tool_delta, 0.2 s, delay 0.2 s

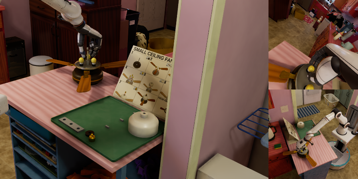R -223 624 1768, -2 100 -3, 67 3 74, 31, tips 21 40 176, 34 93 178, 9 92 178, -14 57 93, -30 55 84. Base. Camera 765, 2 42 91, 100 -6 0

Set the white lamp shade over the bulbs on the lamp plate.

R497498442500500500513t501493500i500506500m500506500r500500500l501500500 B500500500
